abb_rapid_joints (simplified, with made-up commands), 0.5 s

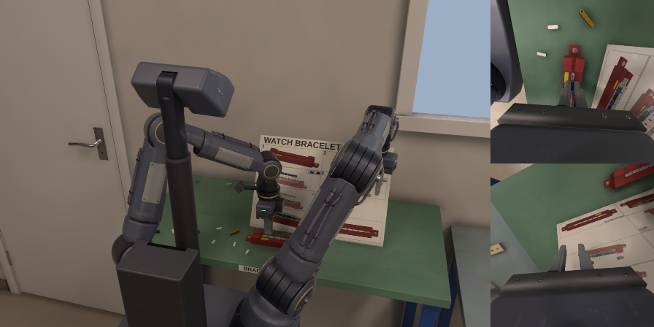R joints 21 13 14 77 -23 88 8, 441 -379 180, 0 0 -100, 26 97 0, 23. L joints -45 38 6 96 -19 63 -29, 348 -89 48, 0 0 -100, 100 0 0, 5. Torso joints 484. Base. Camera -766 -379 887, 84 27 -47, 29 -96 -3
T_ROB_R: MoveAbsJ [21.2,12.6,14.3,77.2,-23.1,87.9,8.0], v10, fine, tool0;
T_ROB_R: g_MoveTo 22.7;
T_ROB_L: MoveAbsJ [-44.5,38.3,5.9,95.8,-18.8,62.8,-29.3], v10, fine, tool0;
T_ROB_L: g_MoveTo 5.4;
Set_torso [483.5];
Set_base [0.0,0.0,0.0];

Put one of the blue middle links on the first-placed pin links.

T_ROB_L: MoveAbsJ [-44.3,38.7,5.7,97.0,-19.2,60.8,-29.0], v20, fine, tool0;
T_ROB_L: g_MoveTo 23.4;
